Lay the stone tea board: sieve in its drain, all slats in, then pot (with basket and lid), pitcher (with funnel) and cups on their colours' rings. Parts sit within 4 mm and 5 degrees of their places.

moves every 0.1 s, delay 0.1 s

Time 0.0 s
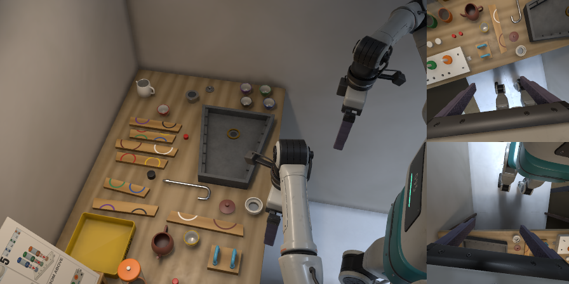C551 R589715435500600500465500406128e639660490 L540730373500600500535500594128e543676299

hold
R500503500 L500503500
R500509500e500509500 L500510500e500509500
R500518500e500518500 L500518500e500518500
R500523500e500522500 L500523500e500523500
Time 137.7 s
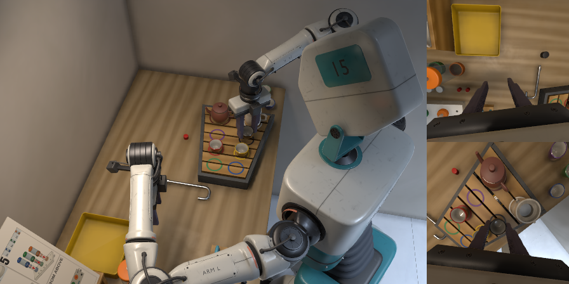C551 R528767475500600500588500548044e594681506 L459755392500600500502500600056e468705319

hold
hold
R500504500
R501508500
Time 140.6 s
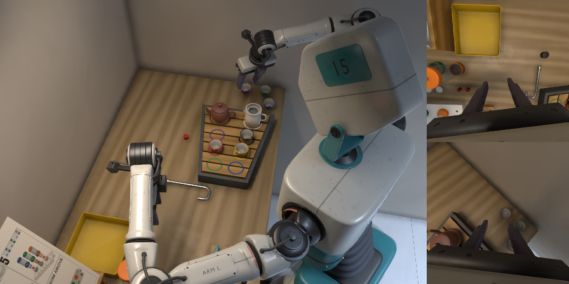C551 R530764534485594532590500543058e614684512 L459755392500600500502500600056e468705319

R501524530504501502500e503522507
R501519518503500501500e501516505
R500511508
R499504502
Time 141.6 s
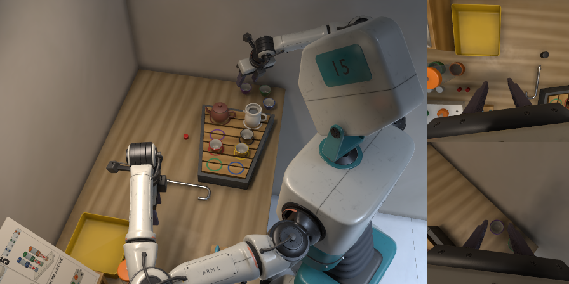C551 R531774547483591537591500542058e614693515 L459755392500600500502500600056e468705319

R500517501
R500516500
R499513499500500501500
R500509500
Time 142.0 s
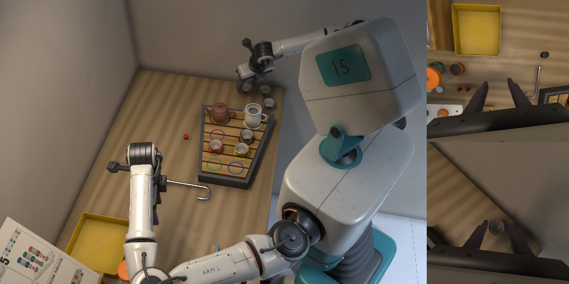C551 R531780547483591537591499542058e613696515 L459755392500600500502500600056e468705319

R500505500
R500502500
hold
R500500500500500500482
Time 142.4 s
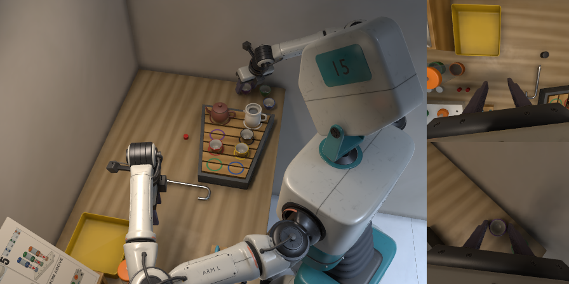C551 R531783547483591537591500542058e613697515 L459755392500600500502500600056e468705319

hold
hold
hold
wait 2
R500491500
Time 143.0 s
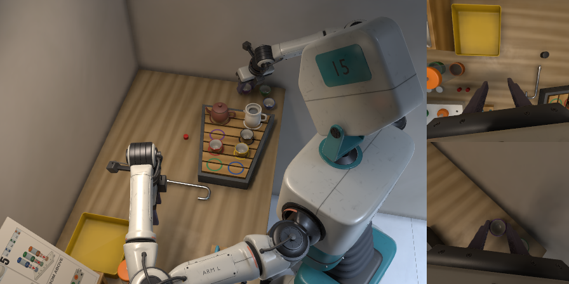C551 R531783547483591537591500542046e613697515 L459755392500600500502500600056e468705319

R500479499
R499465496
R497456493e503480495
R494452486500499499500
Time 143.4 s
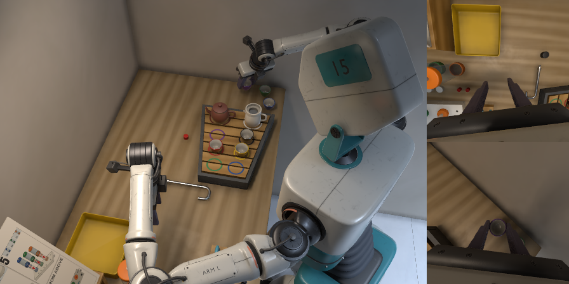C551 R530774546482591537591501542046e615694515 L459755392500600500502500600056e468705319

R491453478
R487459470
R484466463500499500500
R481476457
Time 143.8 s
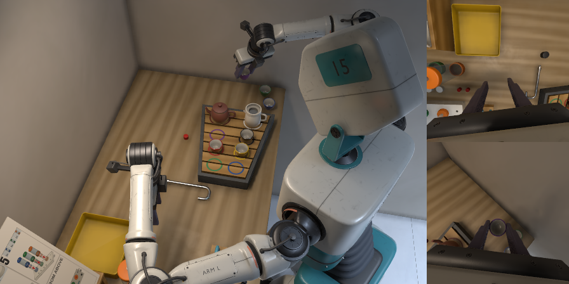C551 R526754537482591537590500543046e613685512 L459755392500600500502500600056e468705319

R479485453499498500500e477483488
R479492451
R479497450500499500500
R479503450500499500500
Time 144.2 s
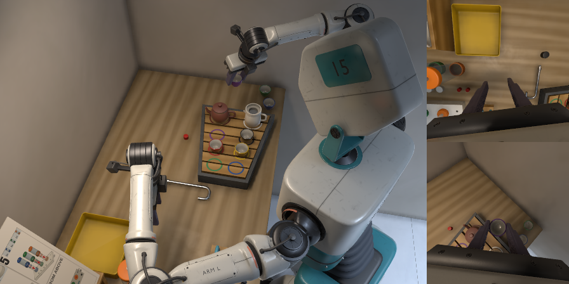C551 R517746517482591536589500545046e603677507 L459755392500600500502500600056e468705319

R479507451
R479513452499498500500
R480520455e467499482
R483530462
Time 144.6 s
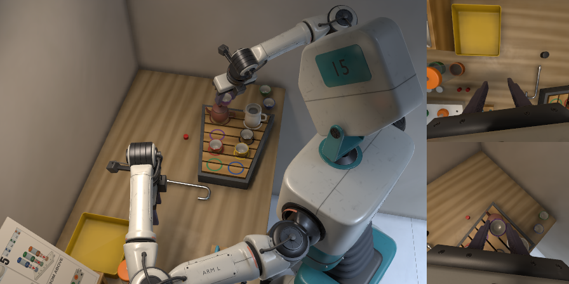C551 R508749495482591536588499547046e588675500 L459755392500600500502500600056e468705319

R488537471500499500500
R493534483
R497526493
R499515498
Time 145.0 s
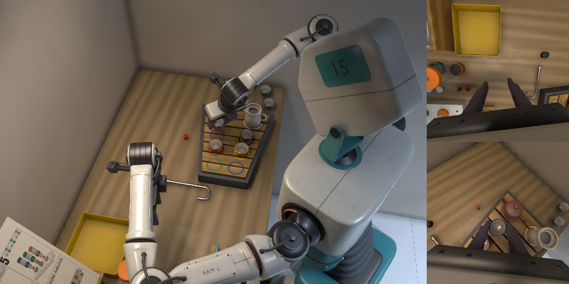C551 R502763482481591536588499548046e576679495 L459755392500600500502500600056e468705319

hold
R500500500
hold
hold
R500503501
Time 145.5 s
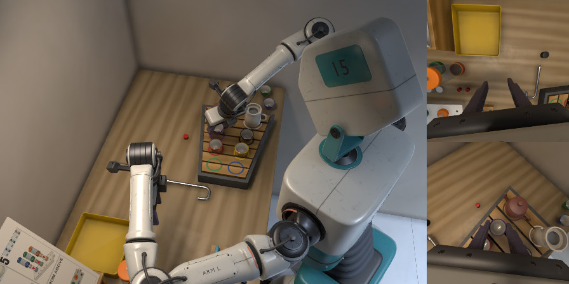C551 R502767481481591536588500548046e575681495 L459755392500600500502500600056e468705319

R500506501500500501500
R500507501
R500506501
R500504500
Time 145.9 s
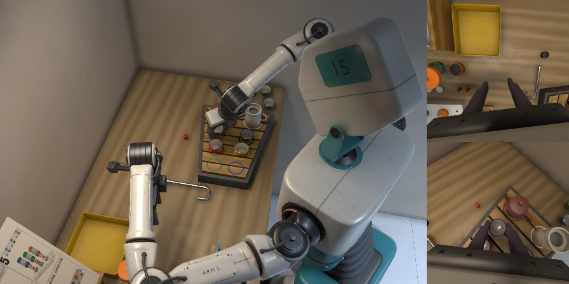C551 R502770481480591536588500548046e575682495 L459755392500600500502500600056e468705319

R500502500500500500510
hold
hold
hold
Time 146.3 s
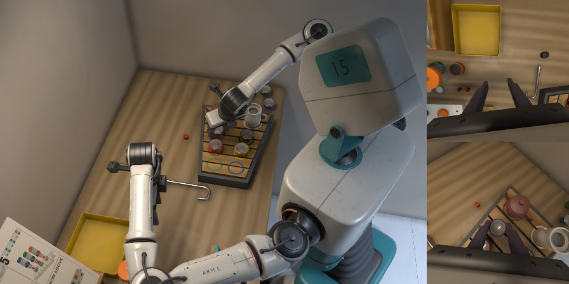C551 R502771481480591536588500548056e574682496 L459755392500600500502500600056e468705319

hold
hold
R500491500
R501481501
R506469505499500499500
